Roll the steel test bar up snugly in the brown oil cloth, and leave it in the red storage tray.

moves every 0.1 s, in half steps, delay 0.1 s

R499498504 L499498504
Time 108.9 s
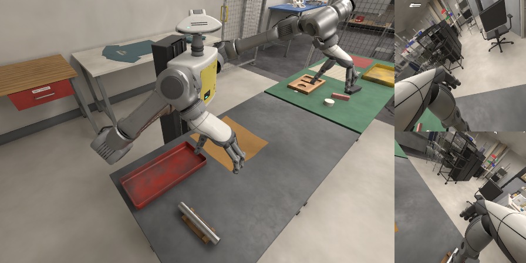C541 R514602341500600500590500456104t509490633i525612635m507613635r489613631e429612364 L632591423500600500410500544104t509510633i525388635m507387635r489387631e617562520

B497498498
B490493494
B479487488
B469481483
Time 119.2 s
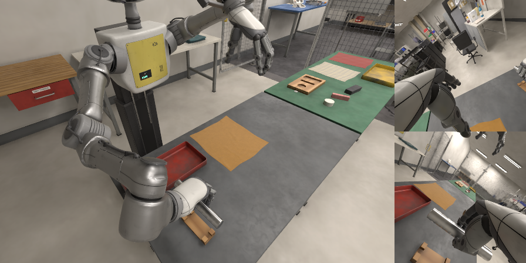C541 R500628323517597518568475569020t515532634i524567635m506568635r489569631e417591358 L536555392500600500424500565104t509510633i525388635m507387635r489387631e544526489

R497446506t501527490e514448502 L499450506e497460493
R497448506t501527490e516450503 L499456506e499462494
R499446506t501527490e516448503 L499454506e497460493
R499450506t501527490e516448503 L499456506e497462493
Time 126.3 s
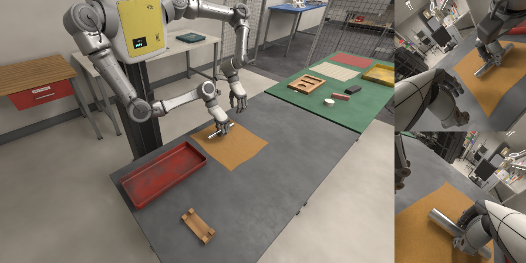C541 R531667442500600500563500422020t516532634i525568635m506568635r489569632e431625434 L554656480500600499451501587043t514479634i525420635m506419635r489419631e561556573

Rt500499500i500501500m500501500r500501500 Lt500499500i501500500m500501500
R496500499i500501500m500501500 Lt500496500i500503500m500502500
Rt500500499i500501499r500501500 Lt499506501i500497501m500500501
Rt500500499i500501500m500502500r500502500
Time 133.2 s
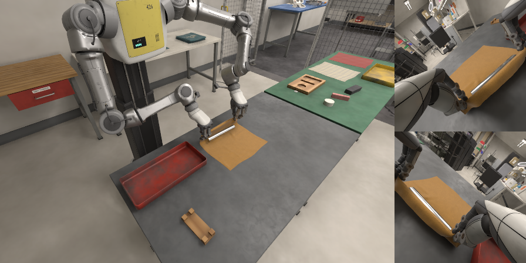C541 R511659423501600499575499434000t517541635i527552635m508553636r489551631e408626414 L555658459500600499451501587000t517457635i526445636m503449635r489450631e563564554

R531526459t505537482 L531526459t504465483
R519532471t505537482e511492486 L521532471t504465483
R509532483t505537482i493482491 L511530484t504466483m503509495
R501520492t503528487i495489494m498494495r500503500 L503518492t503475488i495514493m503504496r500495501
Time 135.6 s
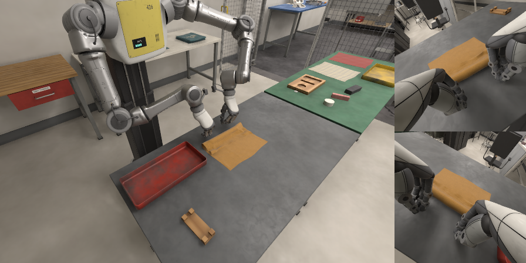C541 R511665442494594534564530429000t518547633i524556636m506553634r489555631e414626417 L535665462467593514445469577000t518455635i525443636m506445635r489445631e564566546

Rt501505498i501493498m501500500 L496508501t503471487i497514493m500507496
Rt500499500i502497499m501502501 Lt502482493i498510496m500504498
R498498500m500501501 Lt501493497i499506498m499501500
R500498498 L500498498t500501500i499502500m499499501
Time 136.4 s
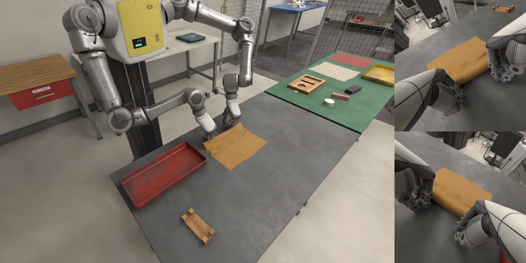C541 R516666436494594534564530429000t518545633i526556635m506553634r489555631e416625415 L540666455467593514445469577000t518454633i525442635m506445635r489445631e563567541

R537480447t503513496i498491497m500498499r500496500e538474470 L537480449t501492498i499504499m500502499r500504500
R537478447t505525489i496485493m499494496e537476474 L539480450t504480492i498511495m499505497
R537480449t506530485i495482491m499492495e537476476 L537480451t506470485i496518492m499508496
R537482449m500494496e537476476 L537482451498498498500t506470484m500507496
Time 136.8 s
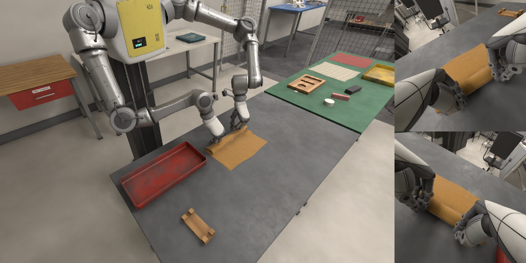C541 R525662425494594534564530430000t519549632i526556636m506550633r489552631e424620409 L549662445467593514445469578000t519450633i525442635m506447634r489448631e564566533

R532486457496502497500i494481491e527480482 L532486457495498495500t506472485i497519491
R521490469493502495500t503525487i494479490 L521490469491498492500t503472485i499522490
R493500505t503525487m499497499 L493500505495500495500t503472485
R465510541500500500500t502524487i493480491 L465510541500500500500t503472485
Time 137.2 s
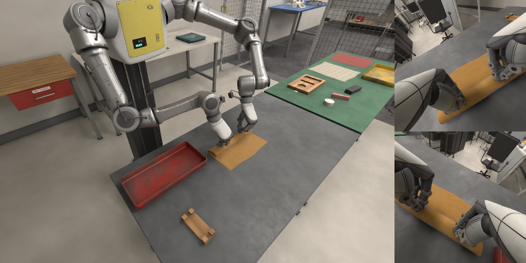C541 R529661419495595531564527428000t519552631i527556636m506549632r489551631e427618408 L553661439470595511443473578000t519448632i526441636m507449633r489449631e564565530

R454524555504500503500t502524487 L456524556504500503500t503474486i495520491
R462532546506500503500t502524487 L462530546505500505500t503475486
R490522511t502524487 L488522510t503475486
R521504473t504520489i493483492m500499499r500504500 L519504473t505478488i500520491m499504498r500496500
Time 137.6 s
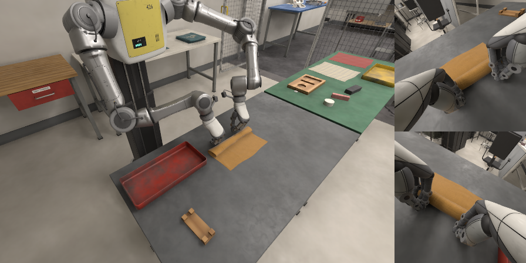C541 R522666428494594534564530429000t519552631i528556636m505548632r489551631e421622412 L546666448468594513444470577000t519447632i520439637m507449633r489449631e563567535

R536492453t502512494i495487495m501501501e535476473 L534492453t503486493i502515494m499501500
R537486449i496485494r500499500 L537484449r500501500
R537482449t505524487i498476489m500499499 L537484449t505476486i497522490m499502498
R537478449i495478490m500498498 L539482452
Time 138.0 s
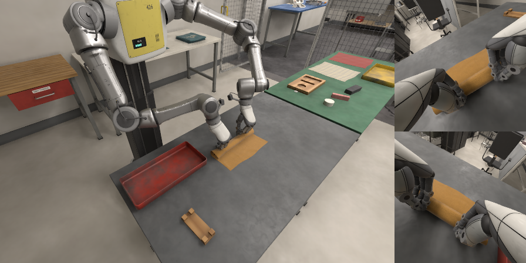C541 R531664417494594534564530429000t519552631i526558637m506548632r489551631e429617407 L555663437468594513444470577000t519447632i524439636m506452632r489448631e563568527

R537480449t502524487i494477489 L539482452m500502499
R537482451t502524487 L539484452t502475487
R532486457495500495500t502524487i495478490 L531488459497500495500t502476487
R521490469493502493500t502524487 L521494471493498493500t502475487
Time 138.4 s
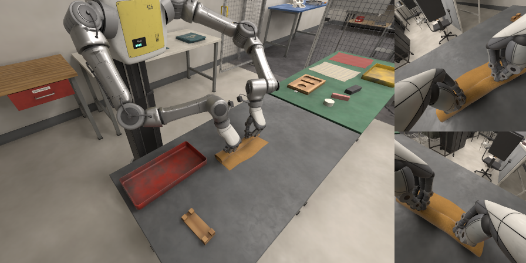C541 R538661408494594534564530429000t519552631i527557636m506547631r489551631e434612404 L562660428468594513444470577000t519446631i523439636m505452631r489449631e561568521

R493502505t502524487 L495502505t502476487
R467514541500500500500t502524487 L467510539500500500500t502476487
R454530555503498505500t502524487e473522516 L456526556504502503500t502476487
R462544546505498505500t502524487 L462542546507502505500t502476487
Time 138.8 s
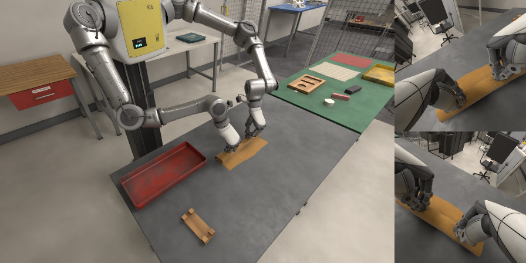C541 R536661411496595532564527428000t519552631i525558637m506547631r489551631e433613405 L560661430469595511443473578000t519446632i523439636m506452631r489449631e562567522

R493532507t502524487 L492534509t502475486
R521514471t502524487 L521516471t503475486
R535500451502500502500t502524487m500501501 L539502452t502475486
R537492447t502524487i495477489 L539494448t502476486
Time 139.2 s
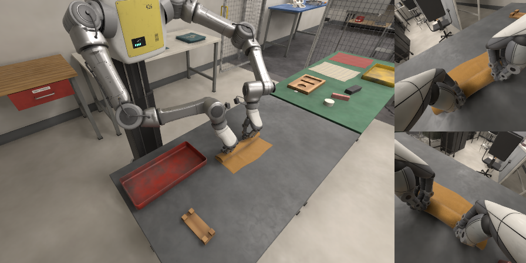C541 R537665409494594534564529429000t519552631i525558637m506545630r489549631e434613405 L561665429468594513445470578000t519446632i523438636m505453631r489450631e560571519

R537486449t502524487 L539488450t502476486
R537482449t502524487 L537482451t502476487
R537478449t502523488i494477490 L537480451498500498500t502476487
R535480451496502497500t502523488 L535482451497500495500t502476487
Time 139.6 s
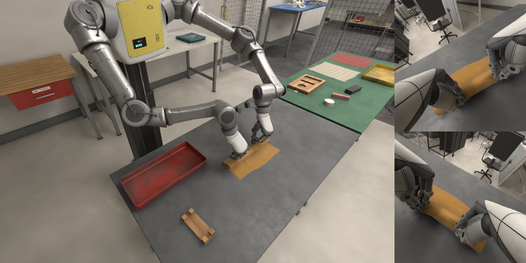C541 R545663400493594534564530429000t519553631i526558636m506546631r489550631e440608403 L569662419467593513445469578000t519446632i523438637m506453631r489449631e558572512

R532486455491502492500t502523488 L532488455491498492500t502476487
R529492460486502487500t502524487m500499500e519482495 L529494460488496490500t502476487i498524490
R524498467484504487500t502525487e512490498 L526498468486496487500t502476487
R516498476486504487500t502524487r500501500 L516496474484496487500t502477487i499524490m500500499r500499500
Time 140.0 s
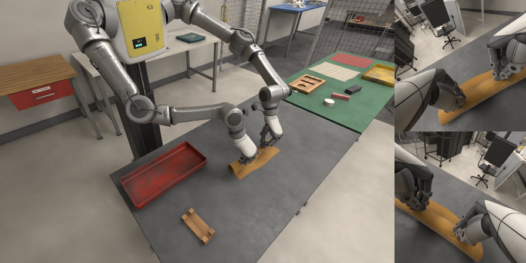C541 R552660390499596528565522427000t519553632i526558637m506546631r489551631e446603401 L577660410472596507442477578000t519445631i521437637m506453631r489449631e555572504

R506486491488504490500t500511494i497490496m500508502r500508501 L506484489486496487500t500490494i502517493m501492502r500492502
R498476502488504490500t496485501i500509500m501522504r500522502 L497474504488496488500t496516502i505498498m501477505r500482502
R492482509482504487500t495471503i499520499m502534504r500529500 L492480511484496485500t494533503i504482499m501465506r500471501
R488494510478504484500i500520500m500530504r500524500 L490492512478496484500t495531503i502485500m500472503r500479499
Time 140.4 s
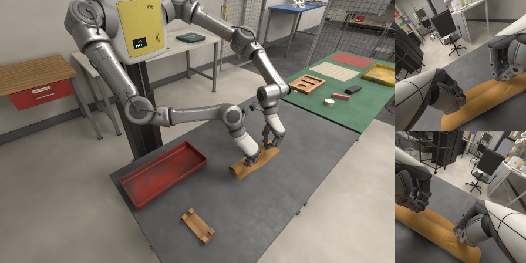C541 R554657388509598516563507423008t517542633i526566637m507566635r489570633e443605402 L579657408483598495438493578009t517458633i523434635m507432636r489432633e558569508

R490500509486502487500t496477502i499517499r500511499 L490498509486498489500t496523501i502484500m500485500r500489498
Rt498489500m499506500r500505499 L493498503r500494499
L494498499500500500500
hold
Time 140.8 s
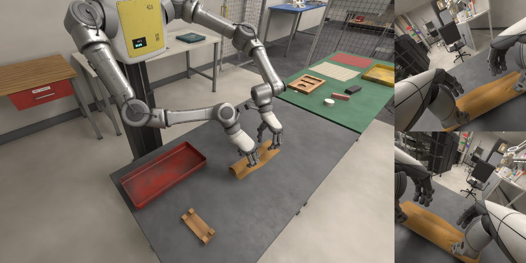C541 R554657389514598510563499422046t514520634i525582636m506582636r489582631e440608403 L578657409487598488437501578046t514480634i525418635m506417636r489419631e559568511

L496498501
hold
hold
hold
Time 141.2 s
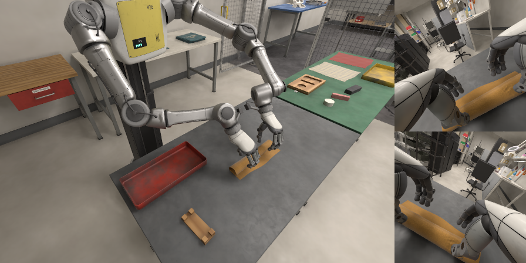C541 R554658389514598510563499422047t513519634i525583636m506583636r489584631e440608403 L578657408487598488437501578047t513481634i525418635m506417636r489417631e559568511

hold
L496498501
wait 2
R497498504 L495498505 B500500499
R499498508 L494498511500498500500 B502501497
R499498516500498500500 L495496519500496500500 B504503493
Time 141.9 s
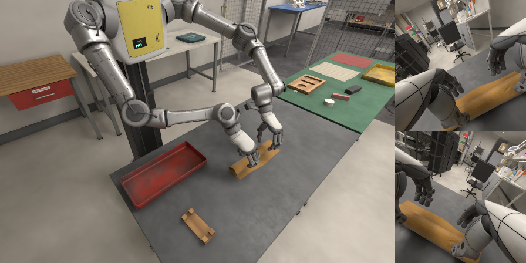C541 R553658389514598510563499422047t513519634i525583636m506583636r489584631e440608403 L578658409487598488437501578047t513481634i525418635m506417636r489417631e560568512

R500498522500496500500 L498498526500496500500 B506505489
R502500527500494500500 L499500532500494500500 B508507485
R503500533500492500500 L495498540500494500500 B510508483
R502500537500492500500 L497496544500492500500 B511508481
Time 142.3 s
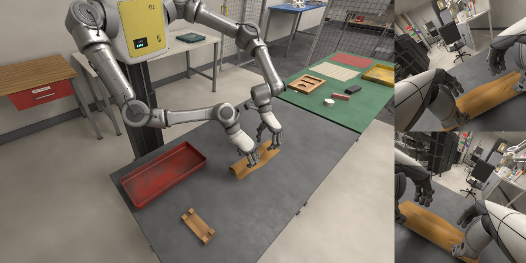C541 R553657389514598510562499422047t513519634i525583636m506583636r489584631e440609403 L578657409487598488437501578047t513481634i525418635m506417636r489417631e564567512

R503498541500492500500 L494498548500492500500 B512508480
R501498541500492500500 L492498549502492500500 B512509478
R501498541500492500500e505500505 L494498550502492500500 B512510478
R501498541500492500500 L496498548500492500500 B512509478
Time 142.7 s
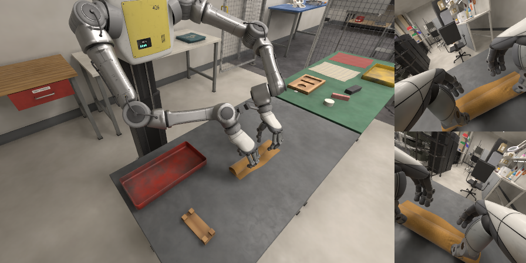C541 R553658389514598510562499422047t513519634i525583636m506583636r489584631e440610404 L578657408487598488437502578047t513481634i525418635m506417636r489417631e573566511

R502496537500492500500 L496500546500492500500 B511508480
R501498533500492500500 L495498540500494500500 B510508482
R499498528500494498500 L494498534502494500500 B509507485
R500496524500494498500 L493496527 B507505487
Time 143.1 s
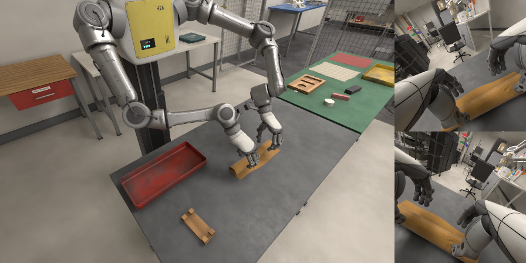C541 R553658388514599509562498422047t513519634i525583636m506583636r489584631e440611404 L578657408487598487437502578047t513481634i525418635m506417636r489417631e583566510

R499498516 L497498520500496500500 B505504491
R496498510 L494498511500498500500 B503503495
hold
hold
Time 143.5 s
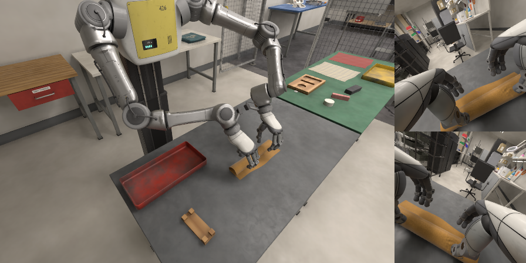C541 R553658388515598510562498422047t513519634i525583636m506583636r489584631e440612404 L577657408487598488437501578047t513481634i525418635m506417636r489417631e585566509

hold
hold
hold
hold
